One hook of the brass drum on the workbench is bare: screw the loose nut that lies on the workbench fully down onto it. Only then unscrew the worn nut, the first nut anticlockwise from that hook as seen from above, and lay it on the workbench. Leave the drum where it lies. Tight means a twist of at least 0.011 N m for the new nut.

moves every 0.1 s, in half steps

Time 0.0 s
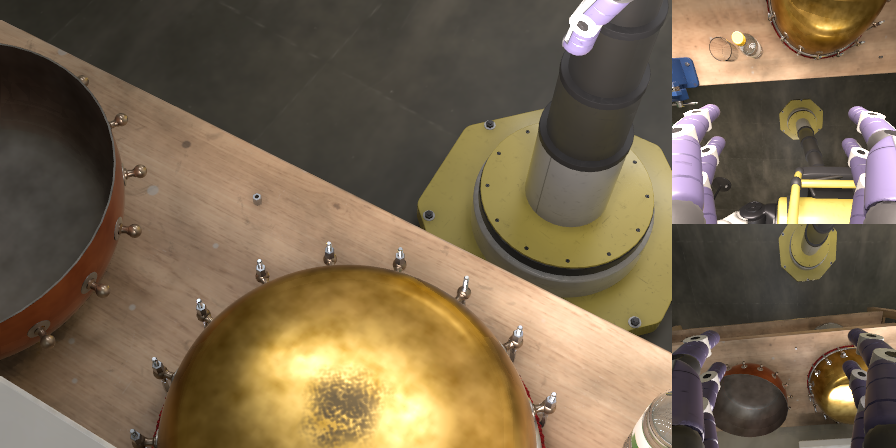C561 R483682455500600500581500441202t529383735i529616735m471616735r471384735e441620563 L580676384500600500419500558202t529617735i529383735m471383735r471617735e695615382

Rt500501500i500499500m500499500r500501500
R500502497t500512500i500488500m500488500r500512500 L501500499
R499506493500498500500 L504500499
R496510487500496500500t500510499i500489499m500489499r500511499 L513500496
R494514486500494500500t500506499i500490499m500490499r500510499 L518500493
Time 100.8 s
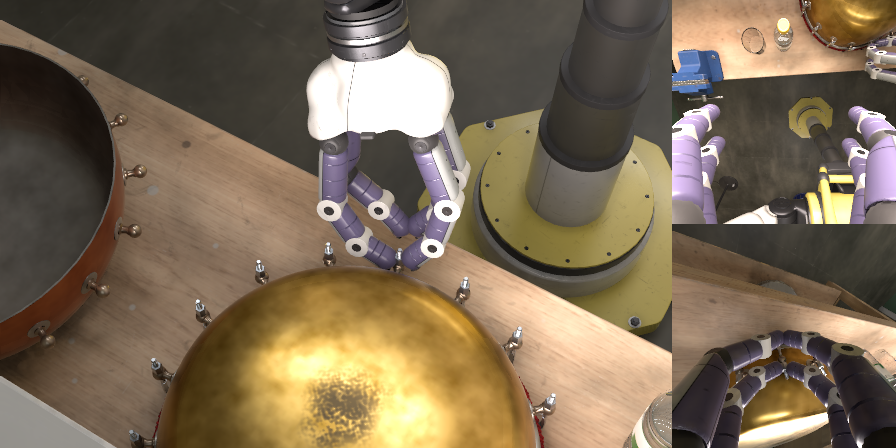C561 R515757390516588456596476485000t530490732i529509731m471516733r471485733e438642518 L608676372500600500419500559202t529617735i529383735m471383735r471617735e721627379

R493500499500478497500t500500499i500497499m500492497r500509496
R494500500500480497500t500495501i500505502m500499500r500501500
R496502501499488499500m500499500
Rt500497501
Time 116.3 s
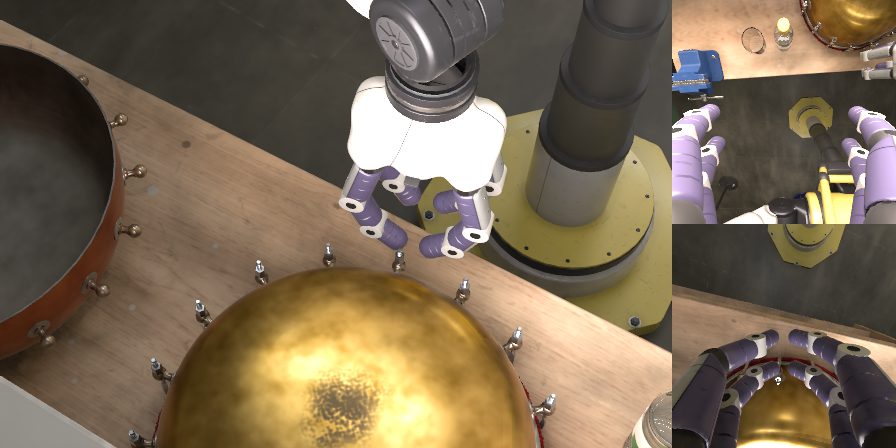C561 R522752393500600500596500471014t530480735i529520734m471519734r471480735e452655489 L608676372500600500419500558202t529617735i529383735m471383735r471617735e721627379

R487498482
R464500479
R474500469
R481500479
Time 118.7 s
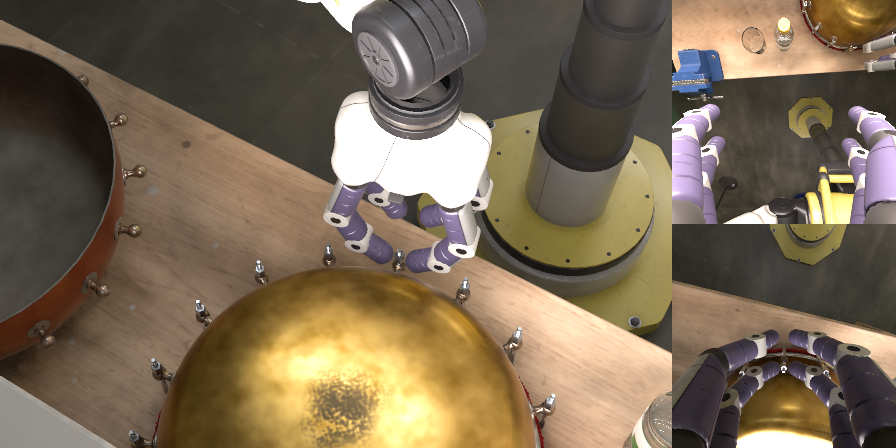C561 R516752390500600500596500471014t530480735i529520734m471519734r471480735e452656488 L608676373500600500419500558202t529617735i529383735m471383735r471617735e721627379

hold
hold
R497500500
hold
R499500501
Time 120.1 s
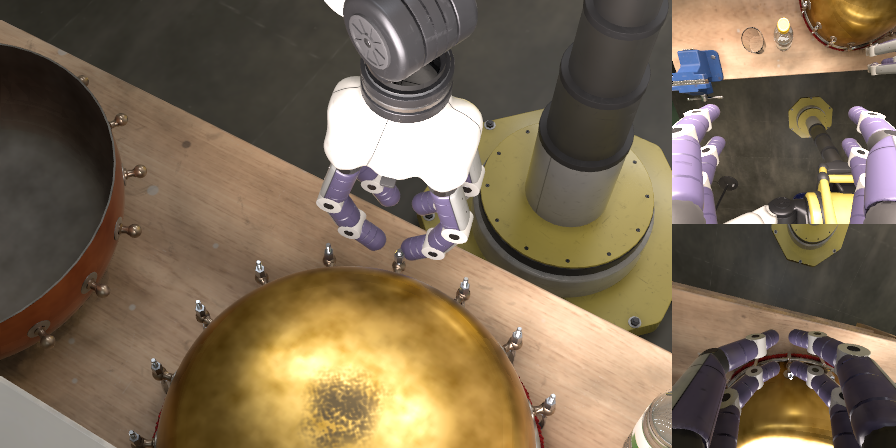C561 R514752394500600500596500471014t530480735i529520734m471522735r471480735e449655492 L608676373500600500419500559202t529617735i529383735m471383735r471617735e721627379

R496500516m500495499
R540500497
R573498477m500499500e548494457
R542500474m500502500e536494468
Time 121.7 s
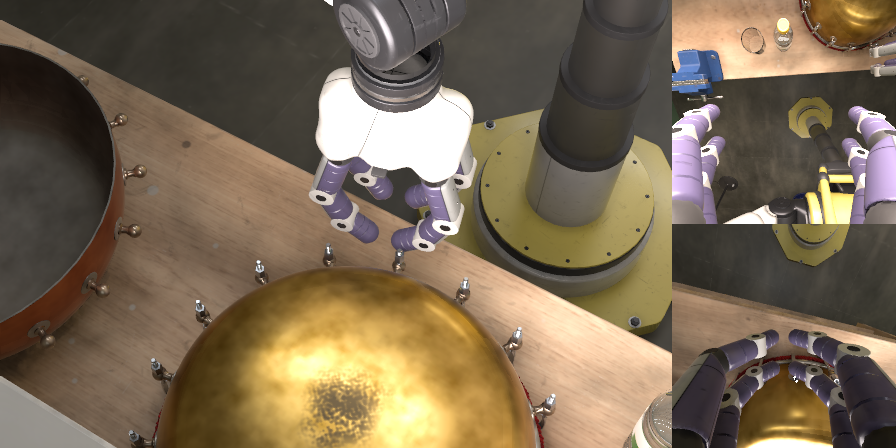C561 R513752396500600499596500471014t530480735i529520734m471519734r471480735e447655494 L608676373500600500419500559202t529617735i529383735m471383735r471617735e721627379

R575500478m500500501e550492454
R542500474m500501500
R486500480m500501500
R464500479
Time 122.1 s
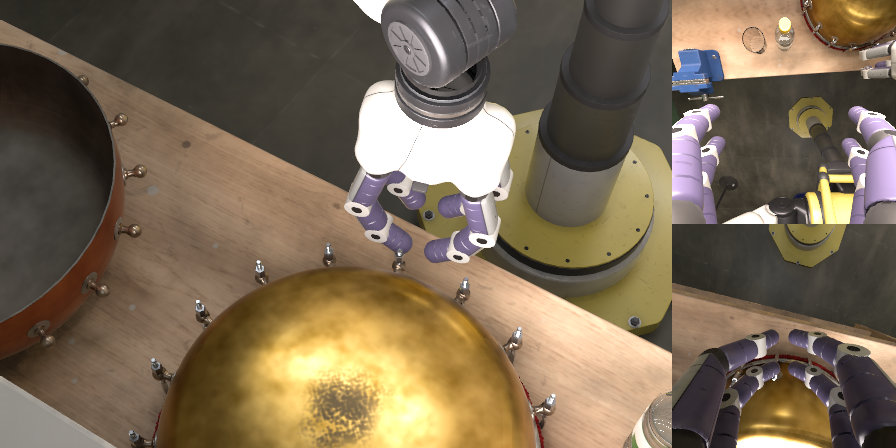C561 R520752392499600501596501471014t530480735i529520734m471519734r471480735e453655488 L609676372500600500419500558202t529617735i529383735m471383735r471617735e721627379

R474500469
R481500479
R477500500e490498510
R486500520e487488519
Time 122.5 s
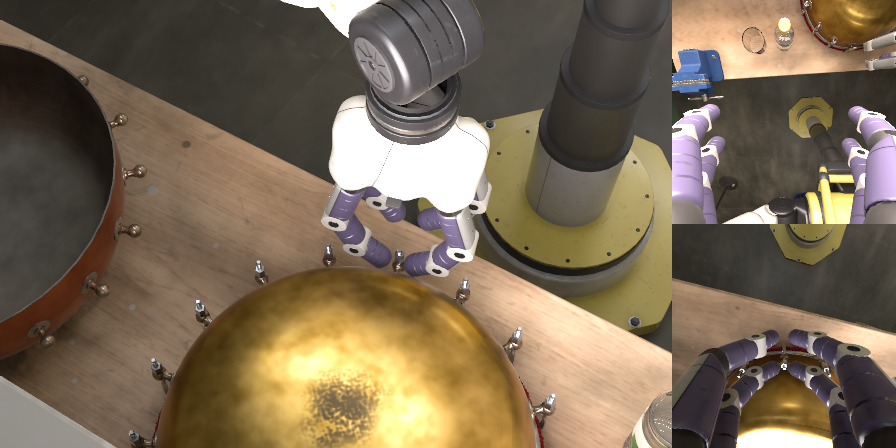C561 R515752389500600501596500471014t530480735i529520734m471520734r471480735e452657488 L609676372500600500419500558202t529617735i529383735m471383735r471617735e721627379

R502498527
R497500528
R485500527
R480500523m500497500
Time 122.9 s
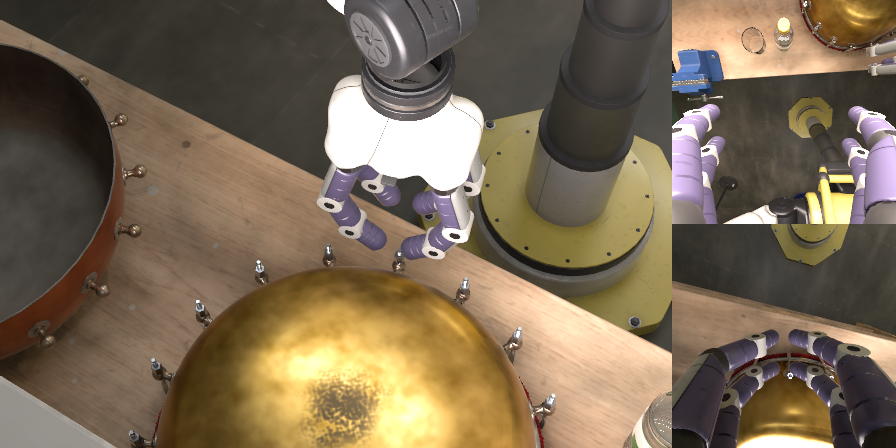C561 R514752394500600499596500471014t530480735i529520734m471522735r471480735e449655492 L608676372500600500419500558202t529617735i529383735m471383735r471617735e721627379

R493500516
R540500494
R573500477m500500499e550490454
R545500474m500501500e541492464
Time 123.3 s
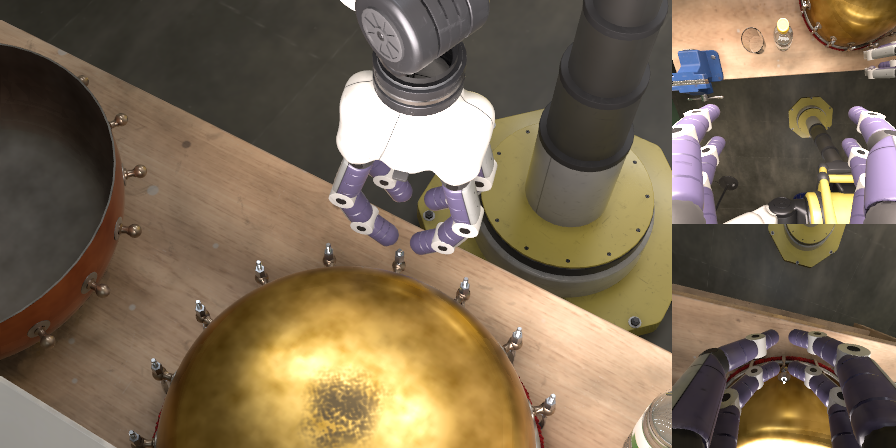C561 R520752394501600500596499471014t530480735i529520734m471519735r471480735e452655490 L608676373500600500419500559202t529617735i529383735m471383735r471617735e721627379

R488498480
R464500479
R473500468
R481500479
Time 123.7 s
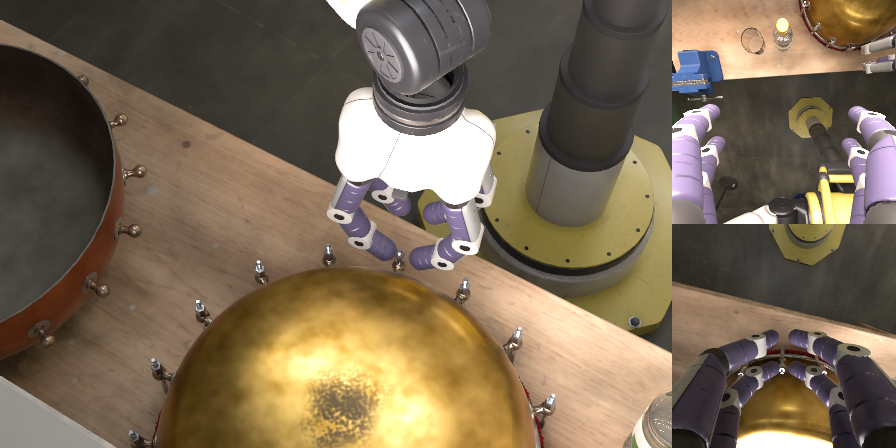C561 R517752389500600500596500471014t530480735i529520734m471520735r471479735e453656487 L608676373500600500419500559202t529617735i529383735m471383735r471617735e720627379

R477500500
R486500520e485492519
R500500528e489486520
R497500528
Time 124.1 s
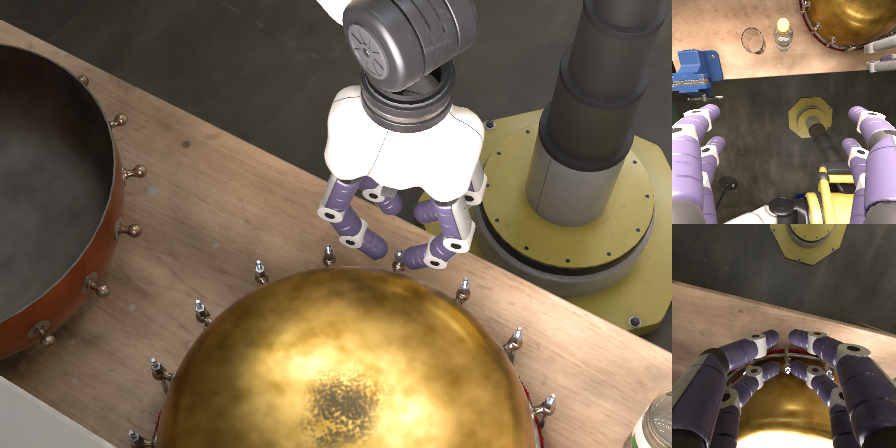C561 R515752391500600499596500471014t530480735i529520734m471522736r471480735e451655490 L608676373500600500419500559202t529617735i529383735m471383735r471617735e721627379

R486500528m500497499
R480498523m500497499
R493498516
R540500494m500497499
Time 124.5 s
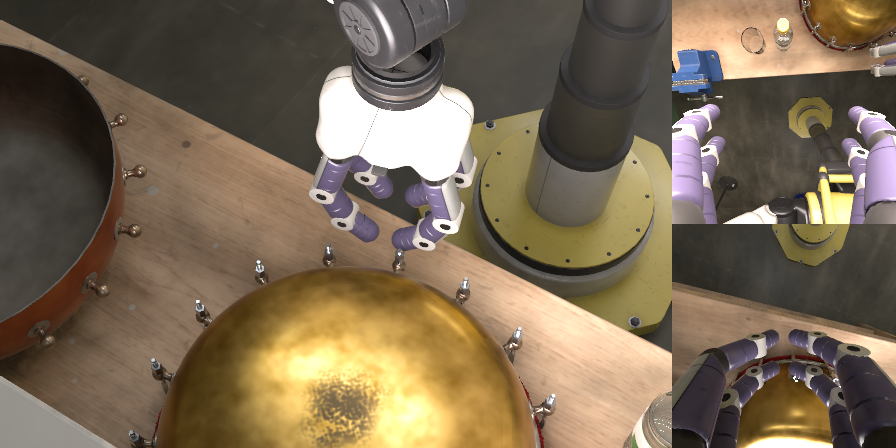C561 R513751396500600499596500471014t530480735i529520734m471520735r471480735e447655494 L608676373500600500419500559202t529617735i529383735m471383735r471617735e721627379

R573500477m500500499e549492453
R544500475m500501500
R488498480
R464500479
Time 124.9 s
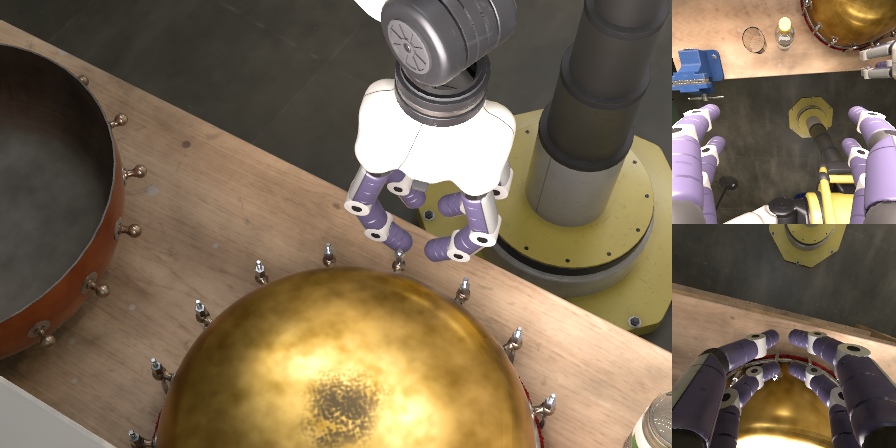C561 R520751392499600501596501471014t530480735i529520734m471520734r471480735e453654488 L609676372500600500419500558202t529617735i529383735m471383735r471617735e721627379

R473500468
R481500479
R479500499e490500510
R485500519e487490519
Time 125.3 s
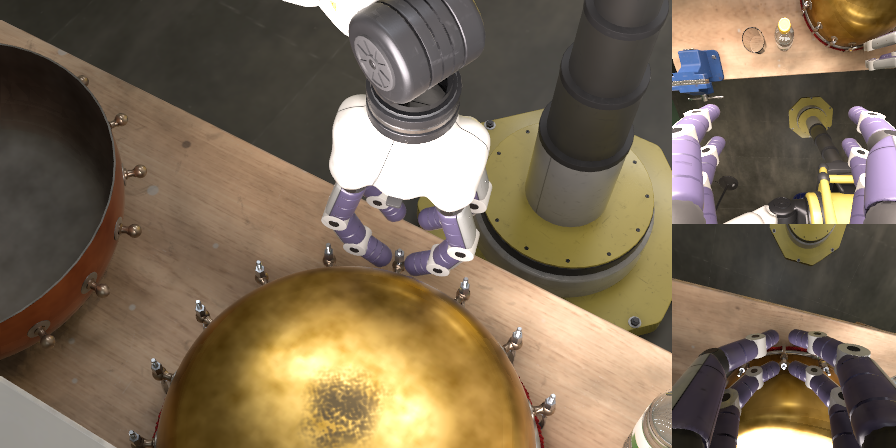C561 R515751389500600501596500471014t530480735i529520734m471520734r471480735e452656488 L609676372500600500419500558202t529617735i529383735m471383735r471617735e721627379

R500500528
R499500530
R485500527m500497499
R480500523m500497499
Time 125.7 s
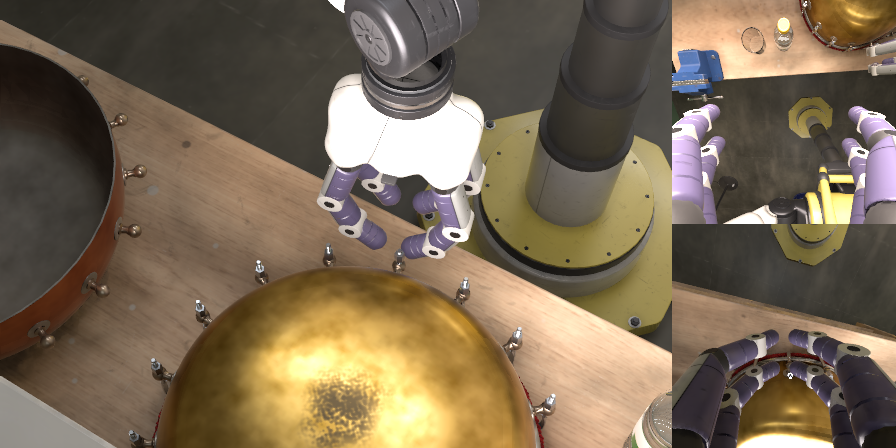C561 R514751394500600499596500471014t530480735i529520734m471522735r471480735e449655493 L608676372500600500419500558202t529617735i529383735m471383735r471617735e721627379

R493500516m500496499
R540498494e525492480
R575498475m500499500e552490453
R545500474m500501500
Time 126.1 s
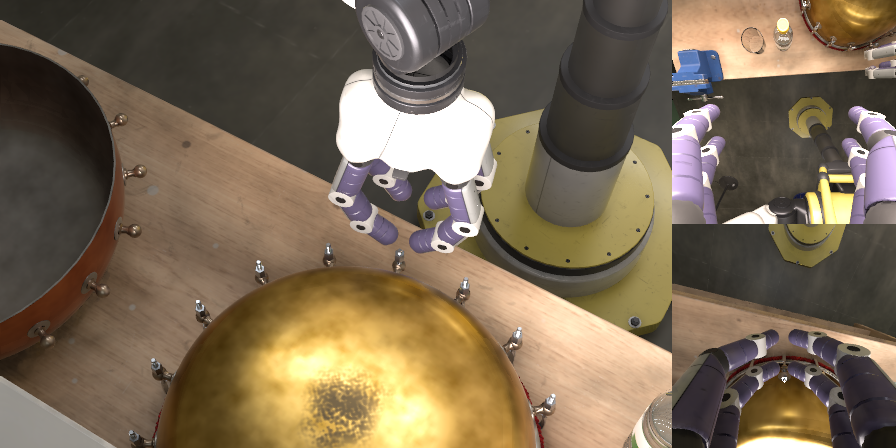C561 R520751394500600500596499471014t530480735i529520734m471518734r471480735e452654490 L608676373500600500419500559202t529617735i529383735m471383735r471617735e720627379

R488500480
R464500479
R474500469
R488502480
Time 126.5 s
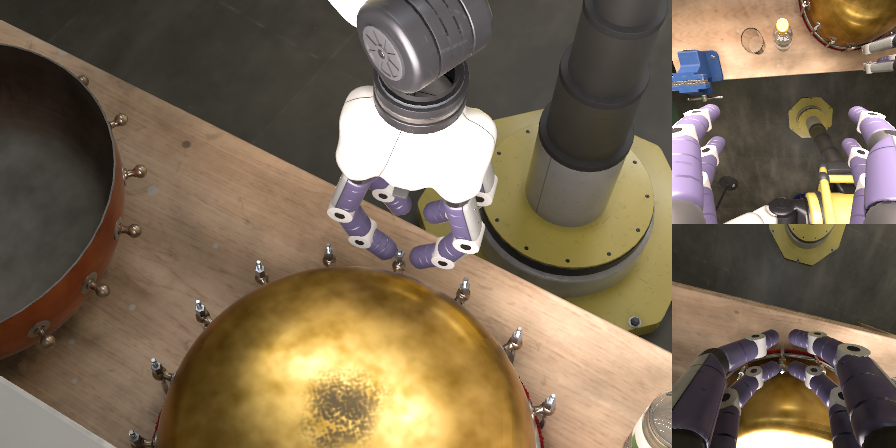C561 R517751389500600500596500471014t530480735i529520734m471519734r471479735e453656487 L608676373500600500419500559202t529617735i529383735m471383735r471617735e720627379

R490500502
R492500511
hold
R499500499
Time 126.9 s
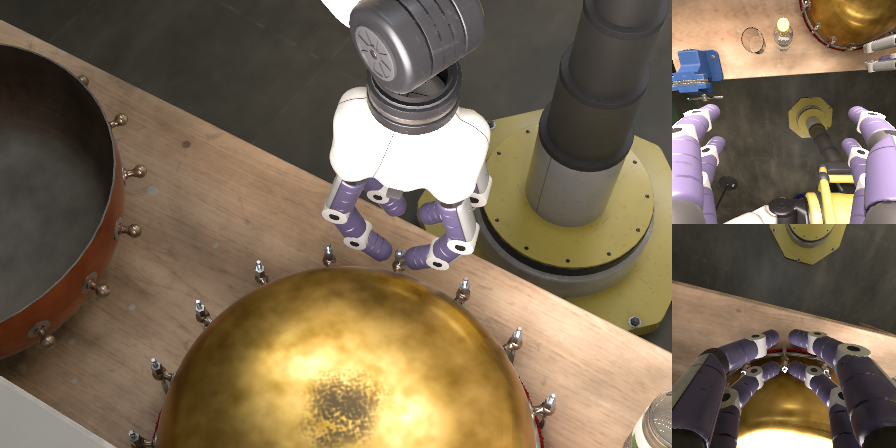C561 R516751390500600500596500471014t530480735i529520734m471519734r471480735e452656488 L608676373500600500419500558202t529617735i529383735m471383735r471617735e721627379

R500500497
hold
hold
R500500500
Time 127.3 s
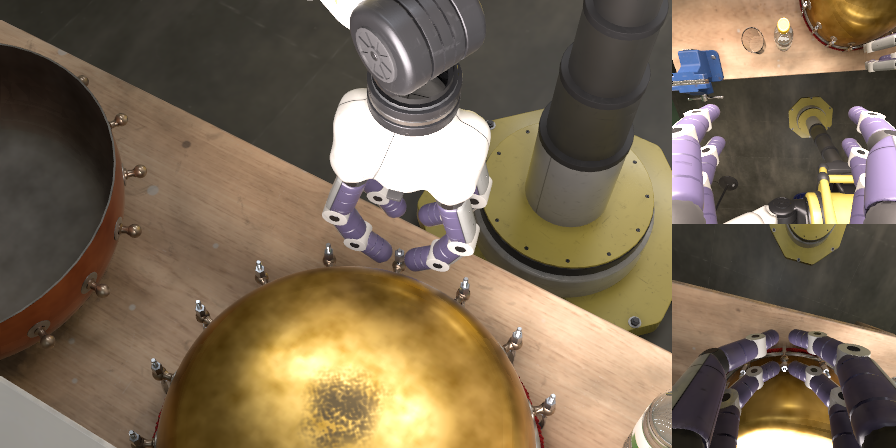C561 R516751390500600500596500471014t530480735i529520734m471519734r471480735e452656488 L608676373500600500419500558202t529617735i529383735m471383735r471617735e721627379

Re506492500
hold
R501500499
hold
hold
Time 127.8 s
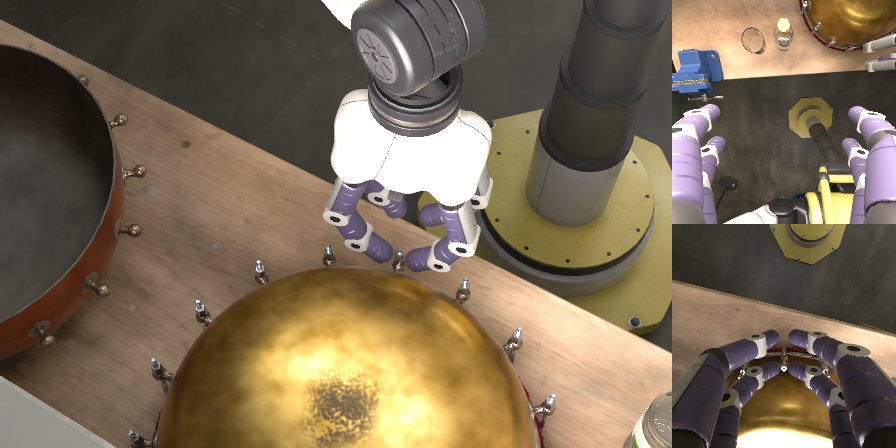C561 R516751389500600500596500471014t530480735i529520734m471519734r471480735e452655488 L608676372500600500419500558202t529617735i529383735m471383735r471617735e721627379

R491500497
R486500497
R493500510
R504500524m500499500
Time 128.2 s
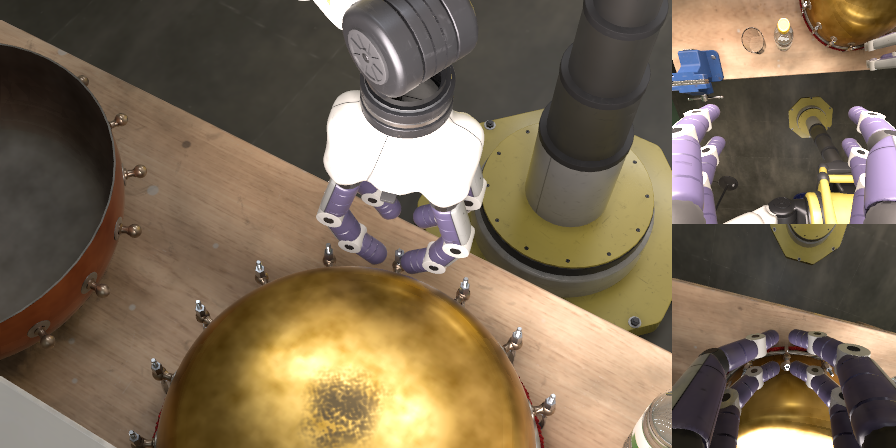C561 R515751390500600500596500471014t530480735i529520734m471522735r471480735e451656489 L608676372500600500419500558202t529617735i529383735m471383735r471617735e721627379

R499500530
R488500527m500497500
R483500523
R493500516m500496499
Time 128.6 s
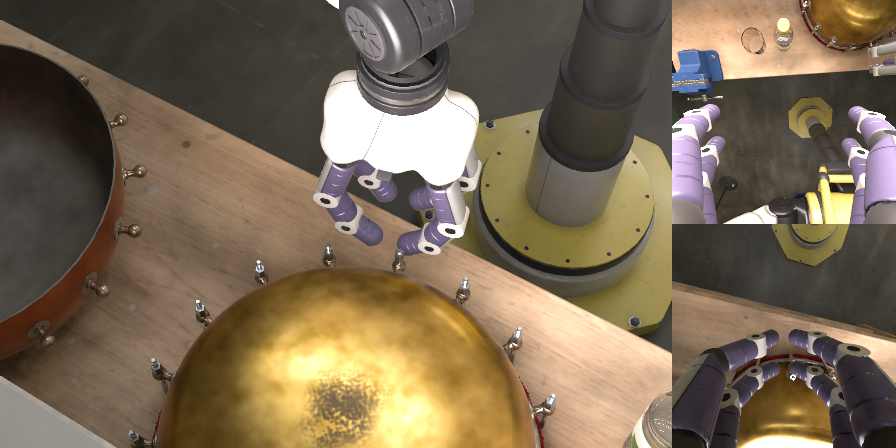C561 R513751395500600499596500471014t530480735i529520734m471521735r471480735e447655494 L608676372500600500419500558202t529617735i529383735m471383735r471617735e721627379

R538498495e525490480
R575498478m500500499e552488453
R545500474m500501500e538496464
R486500480e506504491
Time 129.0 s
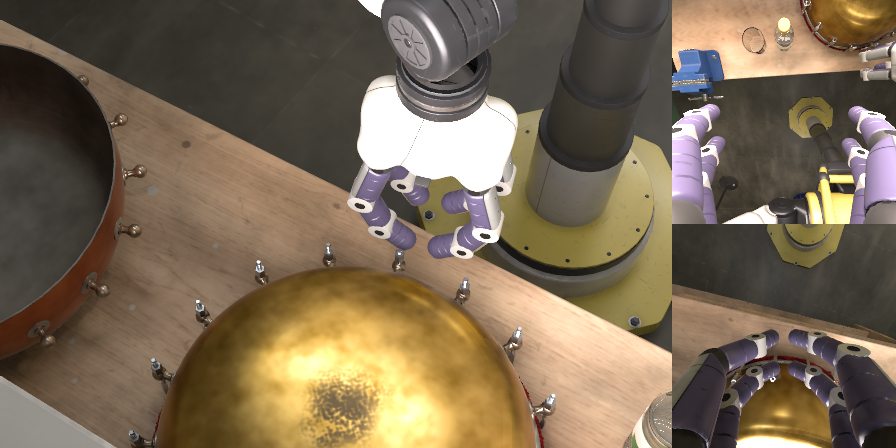C561 R522751392499600500596501471014t530480735i529520734m471519734r471480735e454654488 L609676372500600500419500558202t529617735i529383735m471383735r471617735e720627379

R463500478e494510500
R473500468
R481502479
R477500500
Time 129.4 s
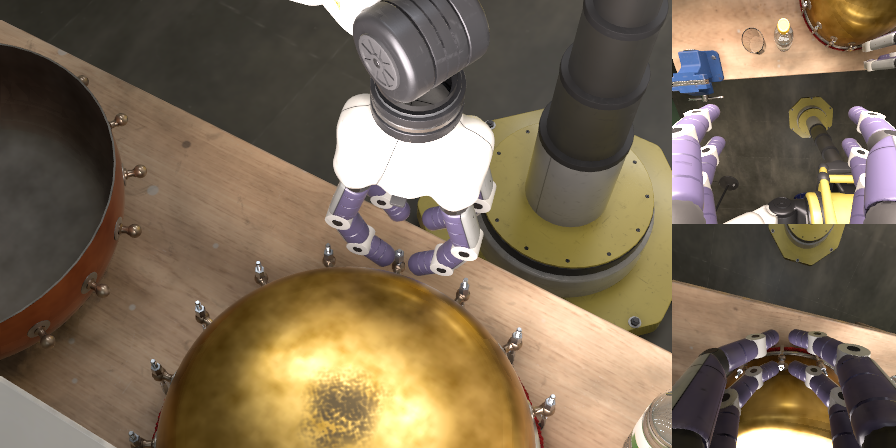C561 R516751388500600501596500471014t530480735i529520734m471519734r471479735e453656487 L608676372500600500419500559202t529617735i529383735m471383735r471617735e720627379

R486498520
R500500528
R497502528
R486500526e486490520
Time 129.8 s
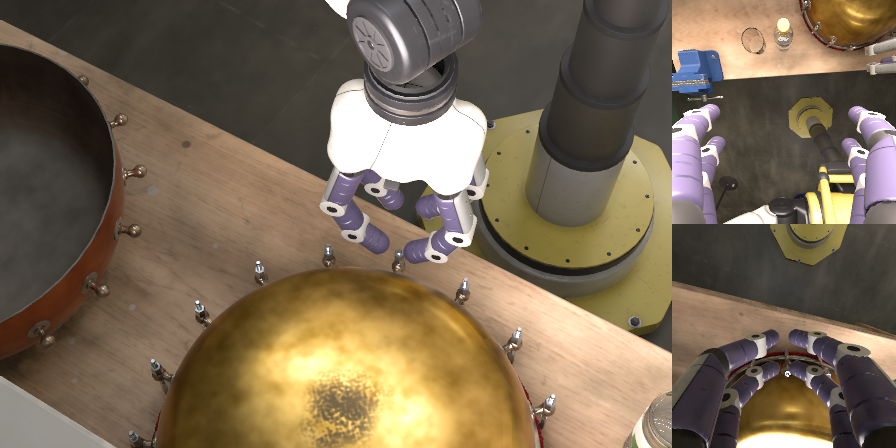C561 R515751393500600499596500471014t530480735i529520734m471521735r471480735e450656491 L608676372500600500419500559202t529617735i529383735m471383735r471617735e721627379

R483498523m500498499
R495498517m500497499
R538500495
R572500475m500499500e549496453
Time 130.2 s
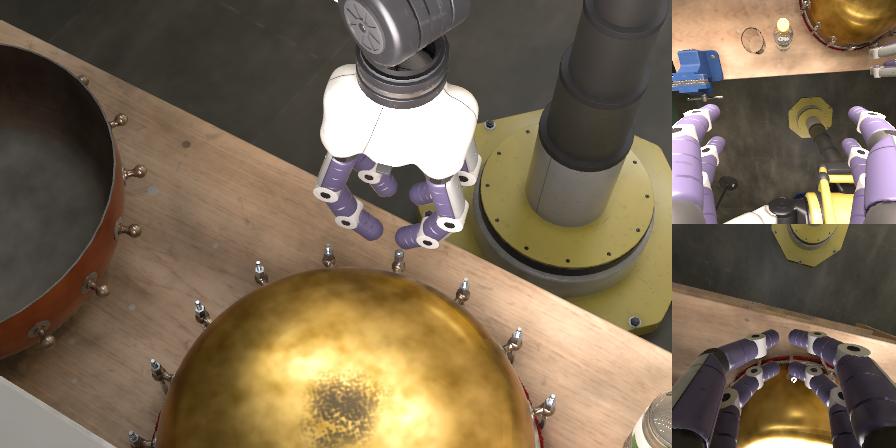C561 R515751396501600499596499471014t530480735i529520734m471519734r471480735e449655493 L608676373500600500419500559202t529617735i529383735m471383735r471617735e721627379

R545500474m500501500
R487500482
R464500479
R473500468
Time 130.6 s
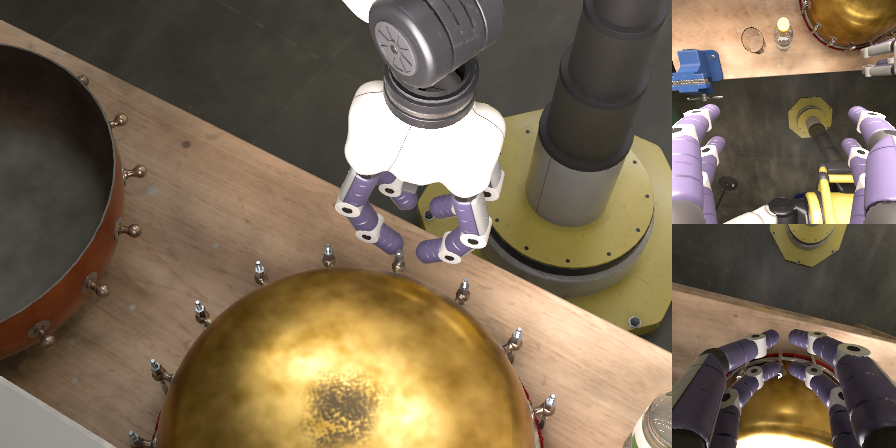C561 R518751391500600500596500471014t530480735i529520734m471520734r471479735e453655488 L608676373500600500419500559202t529617735i529383735m471383735r471617735e721627379

R481500479
R479500499e490498510
R486500520e487490519
R499498527e487488519 Le500494506
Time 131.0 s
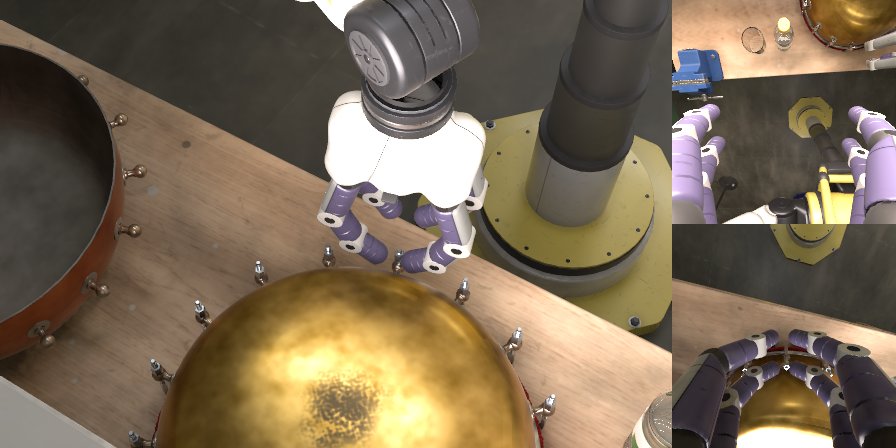C561 R515751390500600500596500471014t530480735i529520734m471521735r471480735e452656489 L608676373500600500419500558202t529617735i529383735m471383735r471617735e721627379

R497500528m500498500
R486498526
R482500524
R495500517m500497499
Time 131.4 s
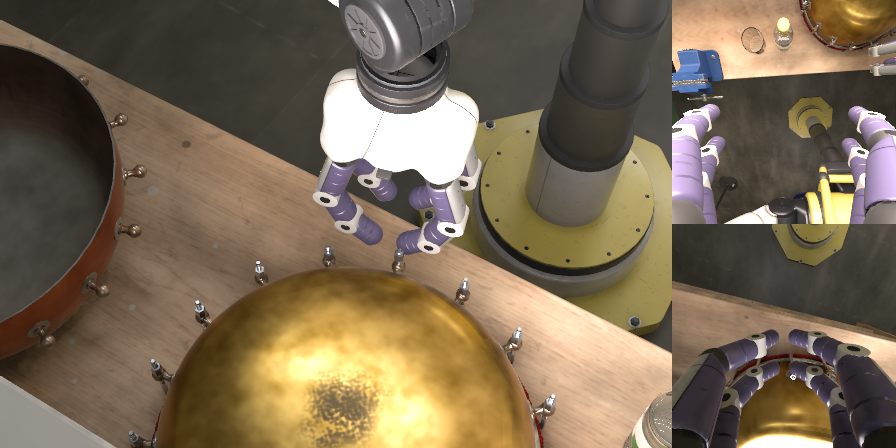C561 R513751395500600499596500471014t530480735i529520734m471521735r471480735e448655494 L608676373500600500419500559202t529617735i529383735m471383735r471617735e721627380

R540500494e524494479
R575500475m500499500e552492453
R544500475m500501500
R484500482
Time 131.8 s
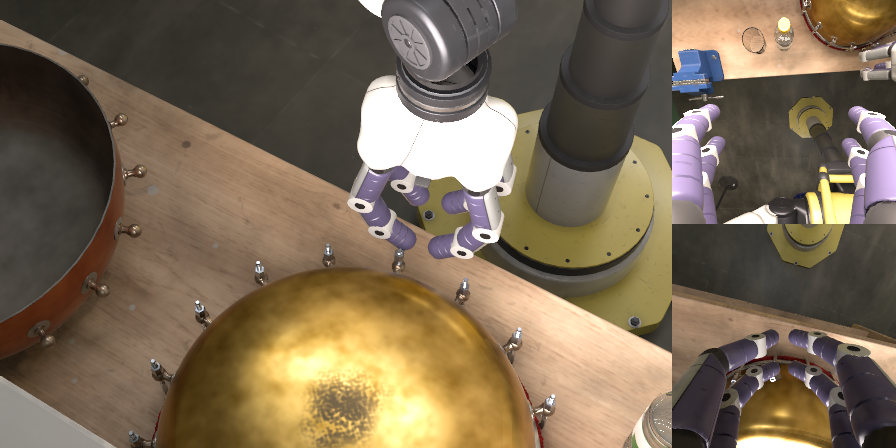C561 R522751393499600500596501471014t530480735i529520734m471519735r471480735e454654488 L609676372500600500419500558202t529617735i529383735m471383735r471617735e721626380

R463498478
R474500469
R483500478
R479500499
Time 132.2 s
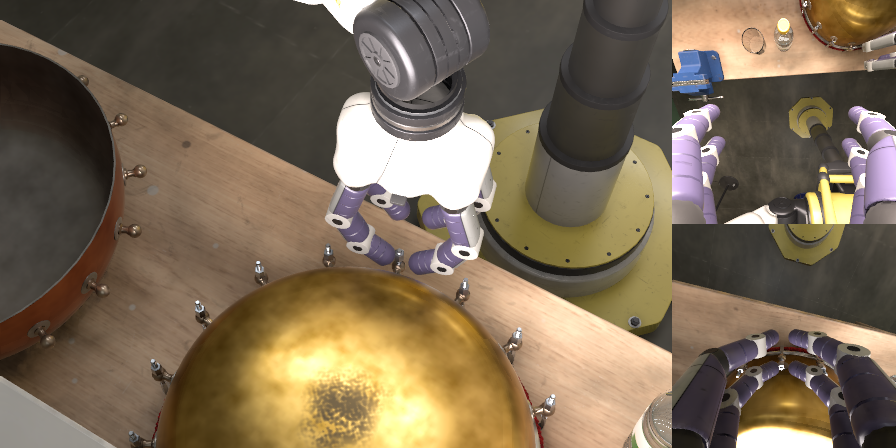C561 R516751388500600501596500471014t530480735i529520734m471520734r471479735e453656487 L608676372500600500419500559202t529617735i529383735m471383735r471617735e721626380

R486500520e487490519
R499500527
R497500528
R488500527m500497499
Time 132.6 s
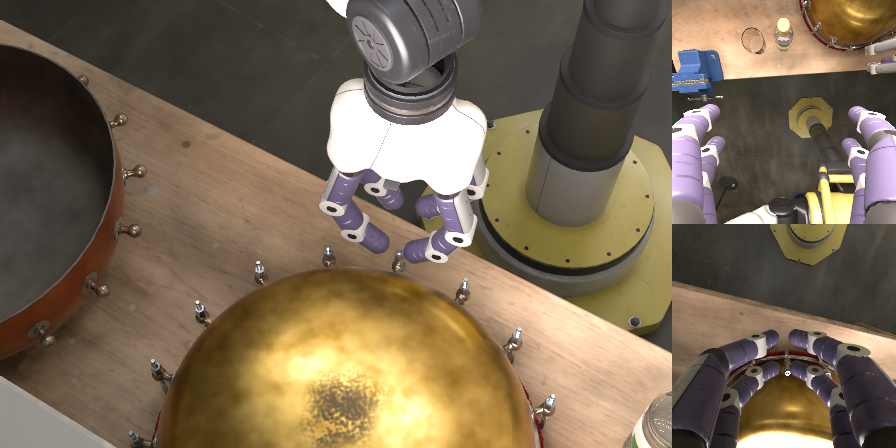C561 R515751393500600499596500471014t530480735i529520734m471522735r471480735e450655491 L608676372500600500419500559202t529617735i529383735m471383735r471617735e721627380

R483498523
R493498516
R538500495m500498500e524494479
R573500477m500500501e550492451
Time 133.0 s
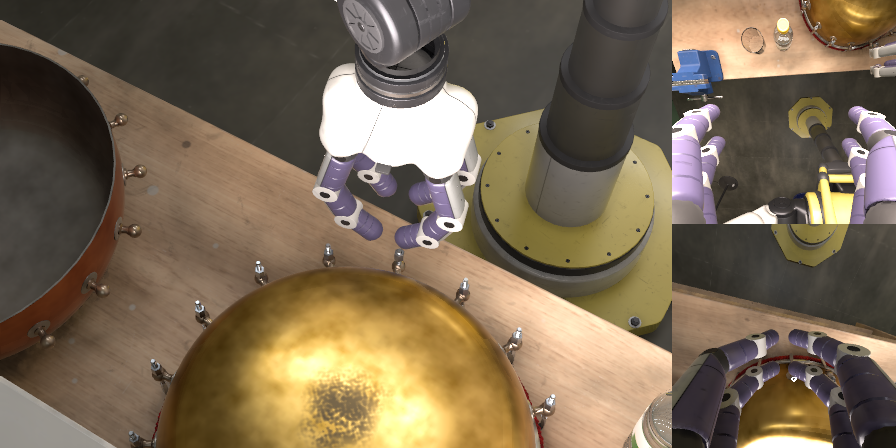C561 R515751396501600499596499471014t530480735i529520734m471519734r471480735e449654493 L608676373500600500419500559202t529617735i529383735m471383735r471617735e721627380

R545500474e538498461
R488500480m500501500e507504490
R464502479e494510500
R474500469
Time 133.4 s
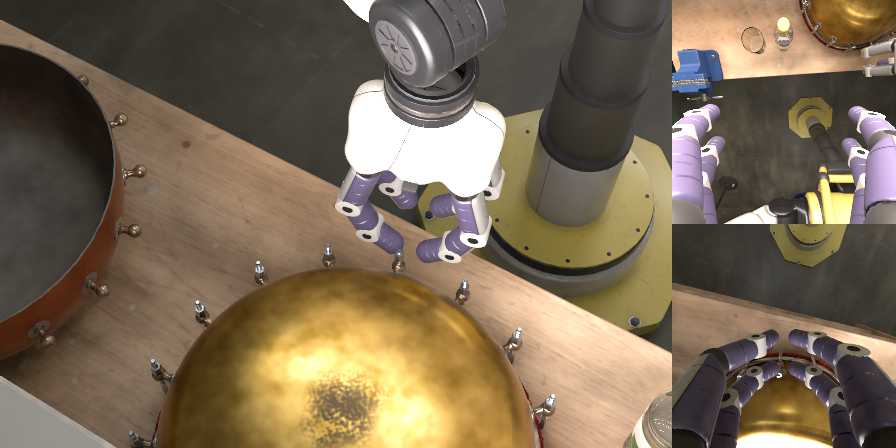C561 R518751391500600500596500471014t530480735i529520734m471520735r471479735e453655488 L608676373500600500419500559202t529617735i529383735m471383735r471617735e721627380

R480500478
R477500497
R485500519
R500500528
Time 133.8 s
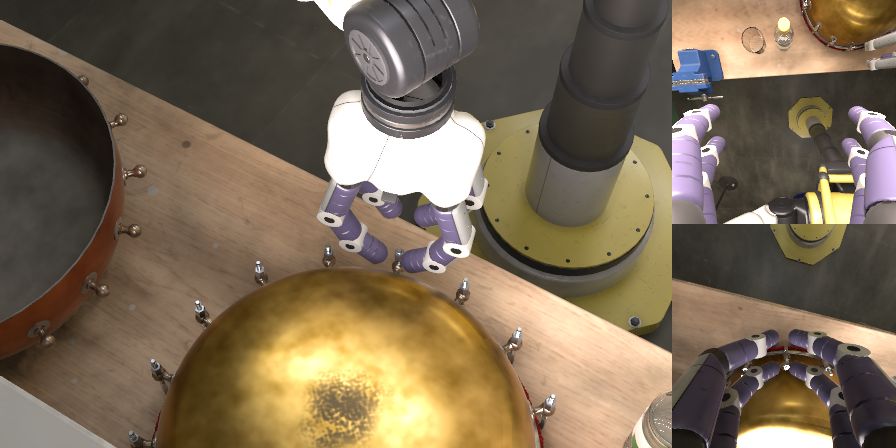C561 R515751390500600500596500471014t530480735i529520734m471522735r471480735e451656489 L608676373500600500419500558202t529617735i529383735m471383735r471617735e721627380

R499500530
R488500527m500497499e486490520
R482498521
R494498514m500497499
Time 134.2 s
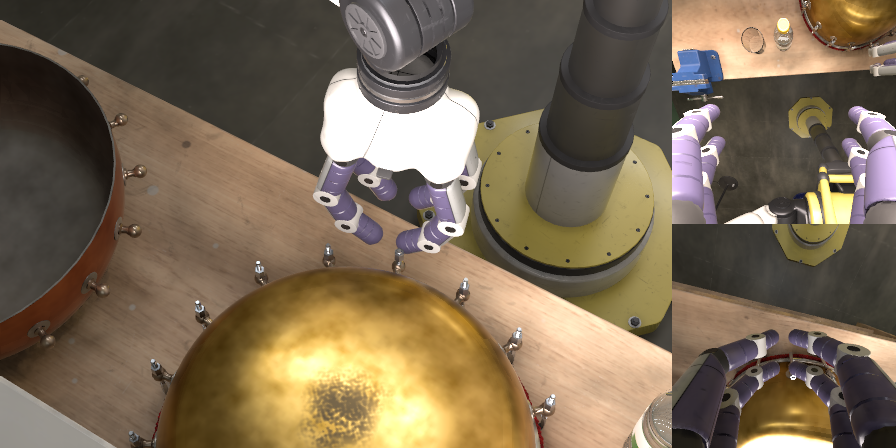C561 R513751395500600499596500471014t530480735i529520734m471520734r471480735e448654494 L608676373500600500419500559202t529617735i529383735m471383735r471617735e721627380

R538500495m500499500
R573502477e549494453
R545500474m500501500
R487498482
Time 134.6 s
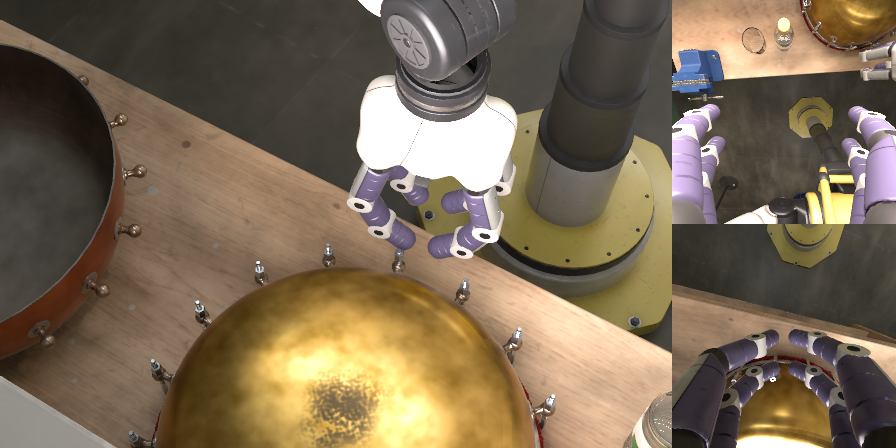C561 R522751392499600500596501471014t530480735i529520734m471519734r471480735e454654488 L609676372500600500419500558202t529617735i529383735m471383735r471617735e721626380

R464500479
R473500468
R488500480
R490500502
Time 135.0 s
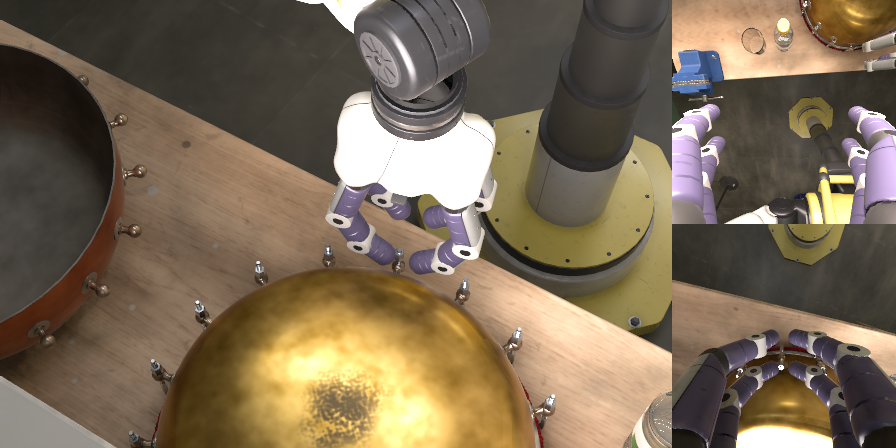C561 R517751388500600501596500471014t530480735i529520734m471520734r471479735e453656487 L608676372500600500419500559202t529617735i529383735m471383735r471617735e721626380

R493500510 L500498503
R496500504
hold
hold
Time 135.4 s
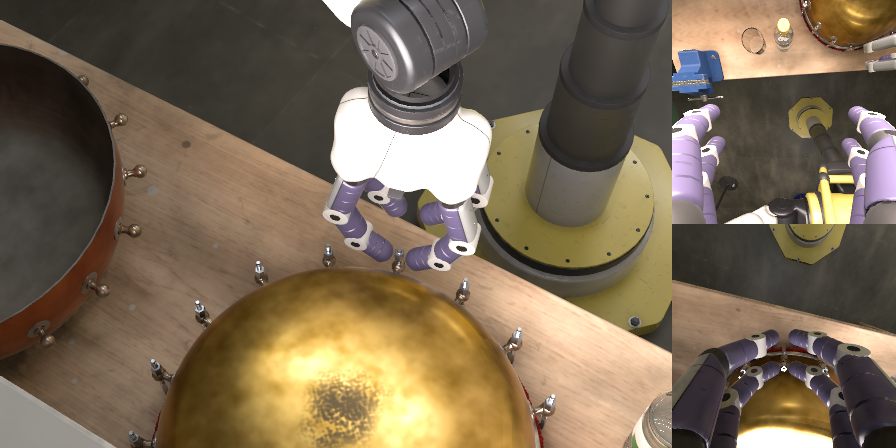C561 R516751389500600500596500471014t530480735i529520734m471520734r471480735e452656488 L608676372500600500419500559202t529617735i529383735m471383735r471617735e721626379

R491500497
R484500496e500498503
R492500509e496492510
R504500524
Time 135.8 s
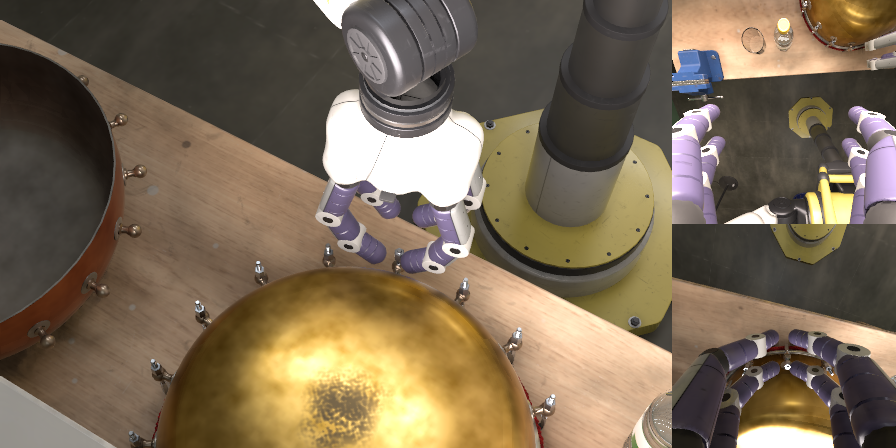C561 R514751389500600500596500471014t530480735i529520734m471522735r471480735e452656489 L608676372500600500419500558202t529617735i529383735m471383735r471617735e721627380

R499498530m500497500
R486500528
R482500521m500497500
R493500516m500496499
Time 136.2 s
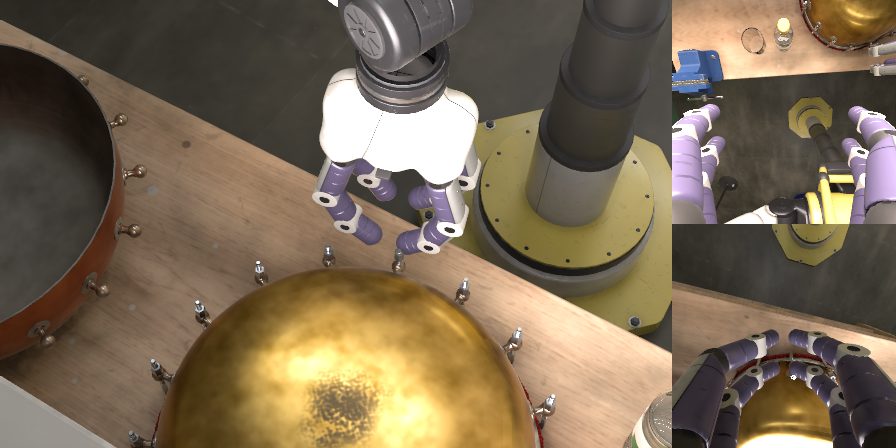C561 R513751395500600499596500471014t530480735i529520734m471521735r471480735e448655494 L608676372500600500419500558202t529617735i529383735m471383735r471617735e721627379

R538498495m500497499e524494479 L500500500
R575498478m500500499e552490453
R545500474m500501500
R488500480
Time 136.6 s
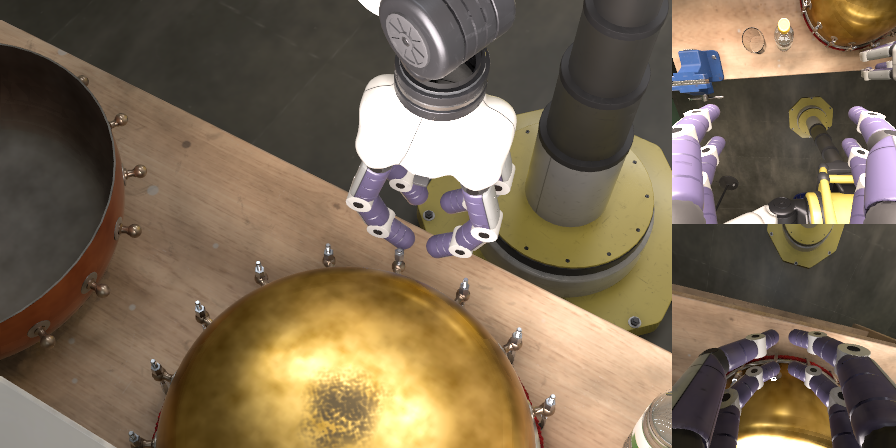C561 R522750392499600500596501471014t530480735i529520734m471519734r471480735e454654488 L609676372500600500419500558202t529617735i529383735m471383735r471617735e720626380

R463500478
R473500468
R481500479
R479500499e493498507
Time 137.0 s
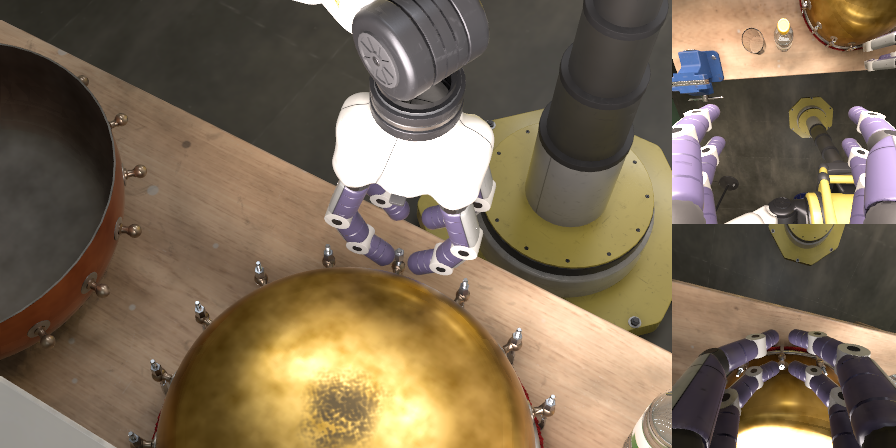C561 R516751388500600501596500471014t530480735i529520734m471519734r471480735e453656487 L608676372500600500419500559202t529617735i529383735m471383735r471617735e721626380

R485500519e489490517
R500500528
R497500528
R486500526
